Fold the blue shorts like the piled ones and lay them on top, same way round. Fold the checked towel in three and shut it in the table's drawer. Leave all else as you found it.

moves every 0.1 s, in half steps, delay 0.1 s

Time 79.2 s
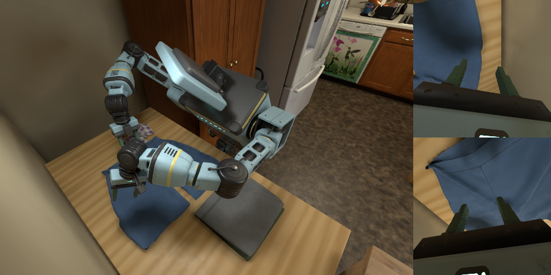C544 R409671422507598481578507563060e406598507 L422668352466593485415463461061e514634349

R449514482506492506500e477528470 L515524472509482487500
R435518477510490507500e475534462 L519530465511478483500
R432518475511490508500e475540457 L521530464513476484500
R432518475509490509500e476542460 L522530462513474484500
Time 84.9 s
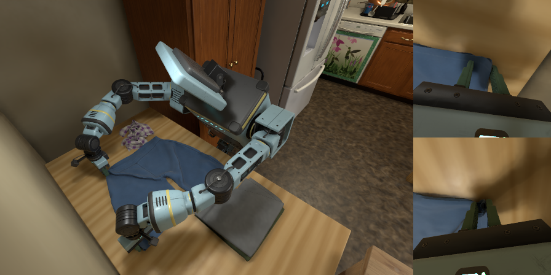C544 R369707410500600500425500566018e392634481 L435711326501600500435500424035e506653354

hold
R500500500500500500496 L501502498500500500496
hold
R500500500500500500497 L500500500500500500496
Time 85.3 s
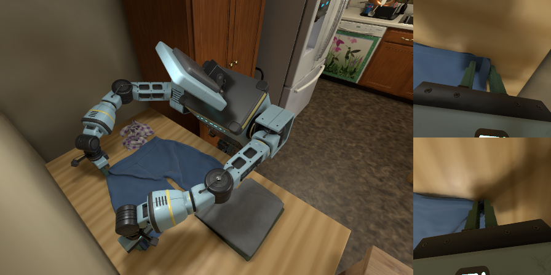C544 R369707410500600500425500566011e392634481 L435711325501600500435500424027e506653354

hold
R500500500500500500497 L500500500500500500496
hold
L498502499500500500496
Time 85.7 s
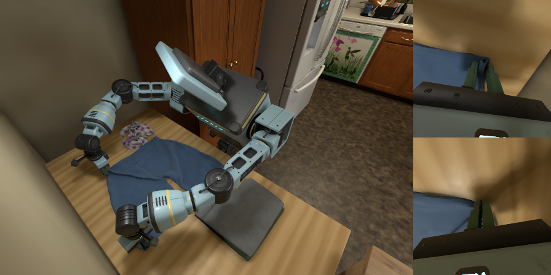C544 R369707410500600500425500566004e392634481 L435711326501600500435500424019e506653354

R497506501
L500502500500502500496
R499506502502500501506
L498504499500500500497
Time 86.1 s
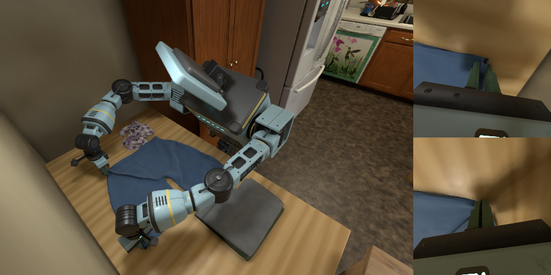C544 R369707410500600499425500566003e392634481 L435710326501600500434500425012e506653354

hold
L500504500500500500497
hold
L501504498500500500497
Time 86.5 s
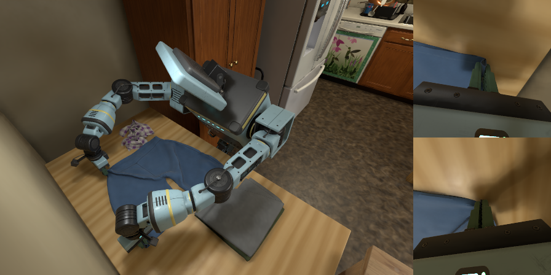C544 R369707410500600500425500566003e392634481 L435710326500600500434500425006e506653354

hold
hold
hold
R501494503500492500500 L503488504
R505480507501484498500 L507470508501500498506
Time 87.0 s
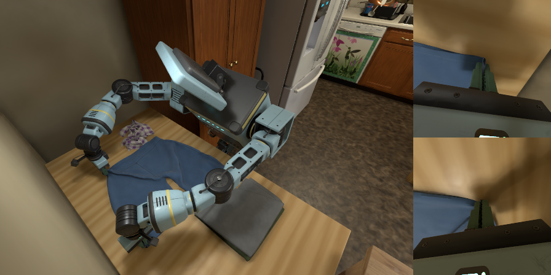C544 R369707410500600500425500566003e392634481 L435710326500600500434500425003e507653354

R510466512501476498500 L513450514
R512456515500468500500 L518440521501500498500
R513454518500466500500 L523440526
R515460519501466498500 L524442526504500497500
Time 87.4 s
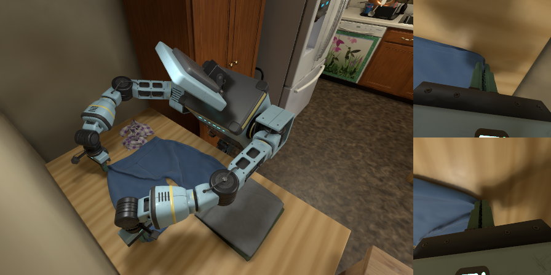C544 R371700412500600499414500552003e392631485 L438701329501600500434501425004e511649350

R515464519501466498500 L524446526
R517466520499466497500 L527450530504500497500
R520466522496466495500 L531452532
R523468526494466494500e496502541 L533450536502500496500
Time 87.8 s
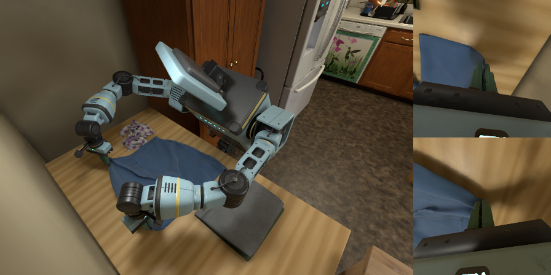C544 R375692416501600499404501528003e392627491 L443689335502600502434503425004e517644345

R524470528494466494500 L536452539
R525472529496468495500 L536454539504500497500e533472486
R526472527496468495500 L538458540504500497500e530462486
R526474527494466494500 L538462543504500497500e530460491
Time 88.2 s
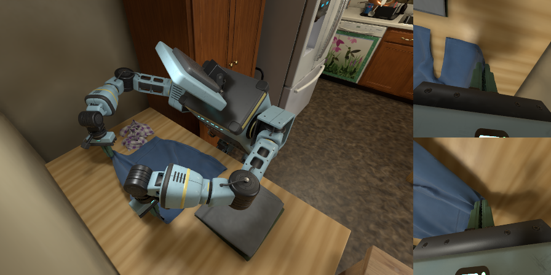C544 R380685422505600495400506502003e392627500 L451679344503600503434505425004e524639342

R526480532494466494500 L540468544504500497500e527464492
R527482530496466495500 L538470543504500497500e529470493
R525486529496466495500 L538480543503500495500
R524486526494468494500 L538482540505500496500
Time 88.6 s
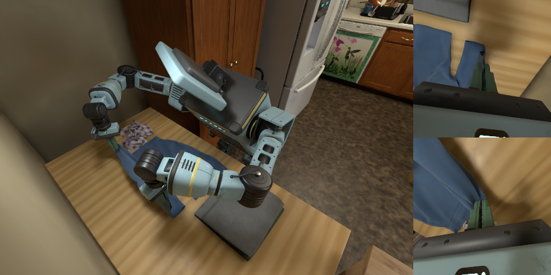C544 R386680429511599493403509476003e392627509 L459672353505600505434507425004e531631339

R525490529494468494500 L537486542
R525492529493466496500 L538486543504500497500
R525492529493466496500 L538488543505500496500
R525492529494468494500 L539490541505500496500
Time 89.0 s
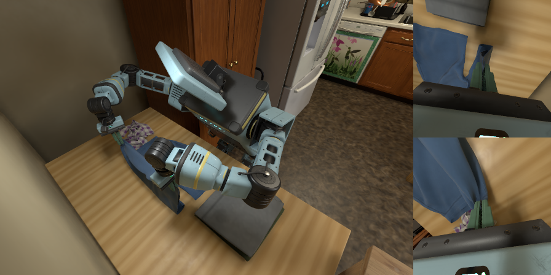C544 R391678435516598491413510452003e393629516 L467668363507599508434510425004e536629338

R526492527494468494500 L539492541505500496500
R525492529491466495500 L539492541503500495500
R525494529491466495500 L537494542503500495500
R525496529493468496500 L537496542505500496500e514488499
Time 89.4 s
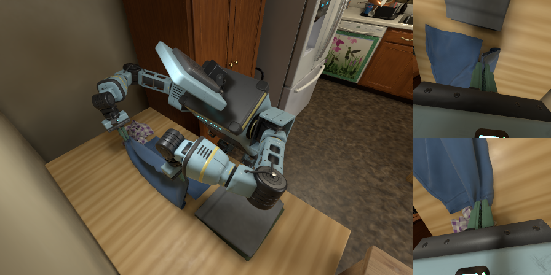C544 R397676441522597490428509431003e394631523 L476666372510599510435514425004e539629337

R525500529491468495500 L538500540506500497500e515494497
R525502529489468494500 L539504541507500495500e514500496
R525506529489468494500 L538510543506500494500
R525510529489468494500 L538516543506500494500
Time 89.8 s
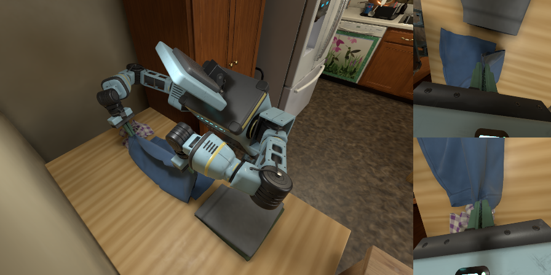C544 R403676448528595489447505415003e396634530 L484666381512598514435519426004e542628336

R525514529487468495500 L538522543508500493500
R526516527487470495500 L538528540508500493500
R526520527488470493500 L538532540506500494500
R525522529488468493500 L536534539506500494500
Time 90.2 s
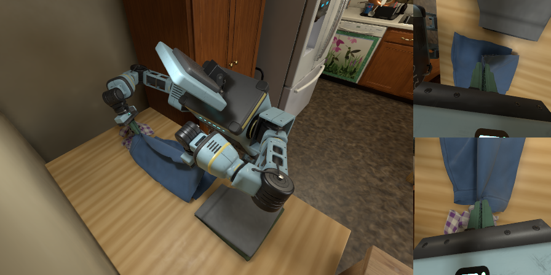C544 R408679454534593487469498405003e399639537 L492671391517597519436525427004e543630335

R524522528488468493500 L534534538508500493500
R523522526487470495500 L533534536508500493500
R523522526486470497500 L531534532507500495500
R523524526483470498500 L529536531507500495500
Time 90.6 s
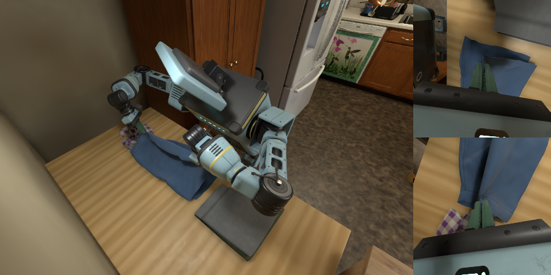C544 R414684460542590487492489401003e402643543 L499679399521595523438531428004e543635334

R521526525480472499500 L529538531506500494500
R519528524480472499500 L527538530505500496500
R520532522480472499500 L524540528505500496500
R520534522481472497500 L523544526506500494500
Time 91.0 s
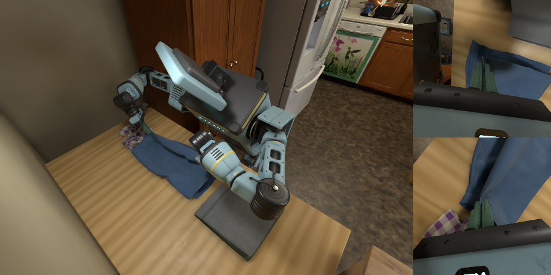C544 R418690466546587484513475404003e406648550 L506687406524593527439537430004e543640334

R518536521481472497500 L523546526507500495500
R517536520482474500500 L522546523506500497500
R514530516486478501500 L517538518505500496500
R510522512489484499500 L511528513
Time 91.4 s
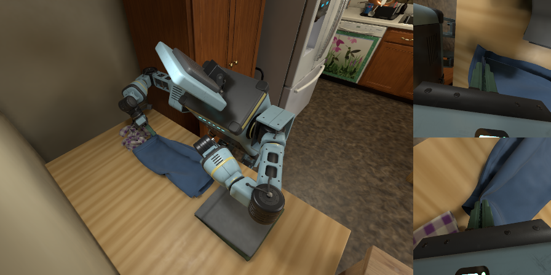C544 R422697470551584482532462413003e411651556 L510697412527591531440542432004e542648334

R505512507494492499500 L506514506
hold
hold
hold
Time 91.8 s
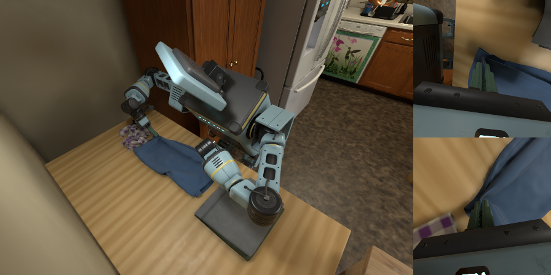C544 R424701472553583481538457418003e412653557 L512701414529590532441543432004e541651334

L500500500
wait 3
R500500500500498500500 L502500501
R499504506497496501500 L507506504501500498500
R499510511494494503500e509498509 L513512509
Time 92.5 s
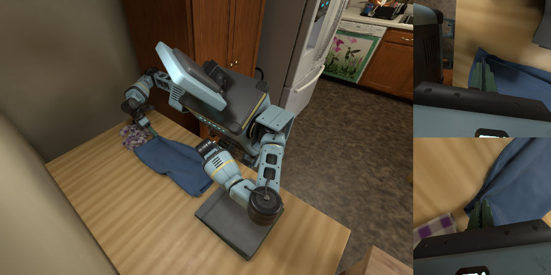C544 R424701472553583481539457419003e412653557 L512701414529590532441543432004e541651334

R500514513494494503500 L518514514
R499514515494492503500 L519514512
R497512514493492505500 L517514511
R497512514494494503500 L515512510501500498500
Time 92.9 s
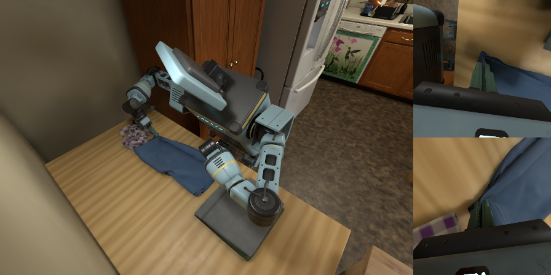C544 R424703475552583479544453423003e415653560 L516704417529590533441544432004e541653334

R497506510496496503500 L511508506
R498502504
L503500499
hold
